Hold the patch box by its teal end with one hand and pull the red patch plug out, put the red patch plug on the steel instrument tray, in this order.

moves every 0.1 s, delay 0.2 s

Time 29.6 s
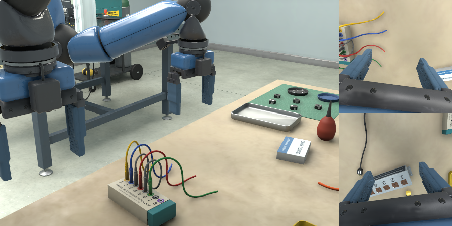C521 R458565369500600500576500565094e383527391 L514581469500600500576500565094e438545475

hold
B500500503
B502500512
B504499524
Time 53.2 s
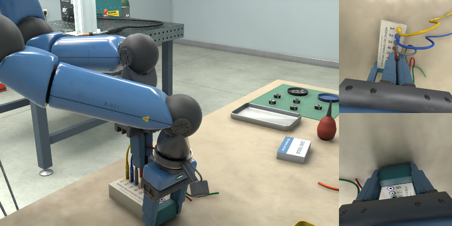C521 R497619414486598515427500431060e433530399 L487599431500600500573499569007e423542477

hold
hold
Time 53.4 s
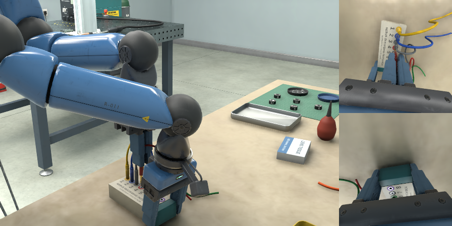C521 R497619414486598515427500431060e433530399 L487597431500600501573499569007e422542477

hold
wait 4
R494515500500501500500 L503497500497500500500
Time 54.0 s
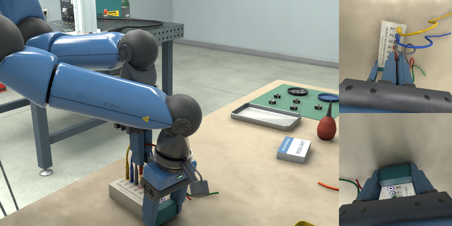C521 R497619414486598515427500431060e433530399 L487597431500600501573499569007e422542477

R496510500 L503492500495500499500
R498506499 L502484501494500498500
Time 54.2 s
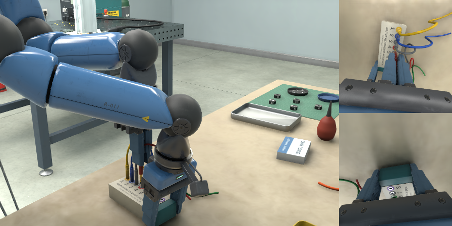C521 R497619414486598515427500431060e433531399 L487597431501600499573500569007e422542478

R500503499 L501475501494500498500
L501468500495500497500
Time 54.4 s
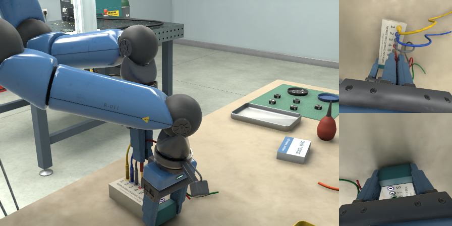C521 R497619414486598515427500431060e432531399 L487595431502600495573502569007e421543479

R500502499500501500518 L502463500496500496500
L505461502496499494500
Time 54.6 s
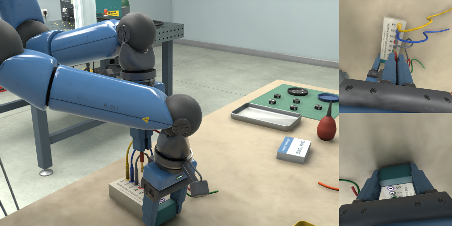C521 R497619414486598515427500431060e432531399 L487586431505599490573503569007e420544481

R500501499 L508463505497496493500
R500501499 L514469515498492493500
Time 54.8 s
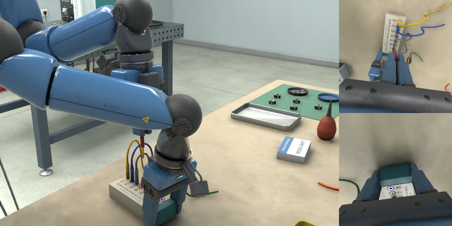C521 R497619414486598515427500432062e432531399 L488577432509599487572502569007e419544481

R501499499 L521476527499488494500
R501496500 L528484538500484494500
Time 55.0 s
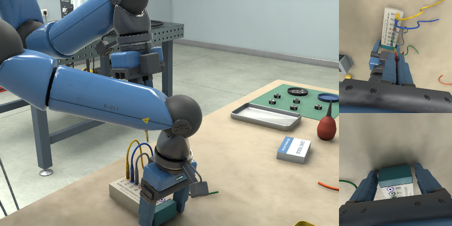C521 R497619414486598515427500432078e432532399 L491569434516598486568500573007e420544482

R500492500 L533491547501481494500
R500487499 L535495551501480494500
